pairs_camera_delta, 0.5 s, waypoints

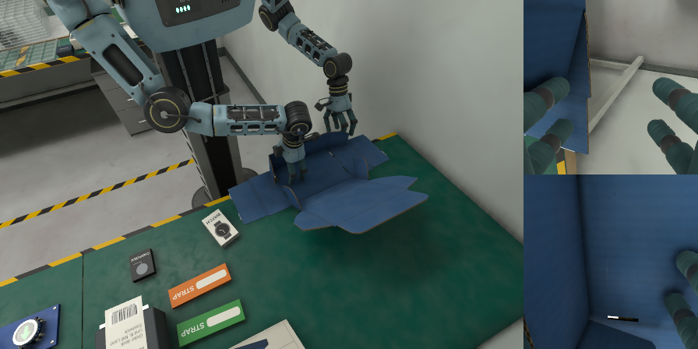R 86 -26 816, -1 51 86, 43 78 -46, 95, tips 19 -55 131, 19 56 131, -19 52 132, -19 -55 131. L 280 -159 901, 19 82 53, -38 -44 81, 60, tips 19 38 131, 19 -38 131, -19 -39 131, -19 38 131. Base. Camera 659, -5 -61 -79

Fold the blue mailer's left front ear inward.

R: position x=+0 y=+6 z=+6 rotation rx=+1.8 ry=-1.1 rz=+0.3 grip=+1 thumb thumb_x=-1 thumb_y=+0 thumb_z=-1 index index_x=+0 index_y=-1 index_z=+0 middle middle_x=+0 middle_y=+4 middle_z=+0 ring ring_x=+0 ring_y=-1 ring_z=+0 | L: position x=-43 y=+34 z=-48 rotation rx=+12.4 ry=-10.2 rz=+9.2 grip=+1 thumb thumb_x=+0 thumb_y=+0 thumb_z=+0 index index_x=+0 index_y=-1 index_z=+0 middle middle_x=+0 middle_y=+0 middle_z=+0 ring ring_x=+0 ring_y=+0 ring_z=+0 | base forward=+0 left=+0 turn_left=+0.0
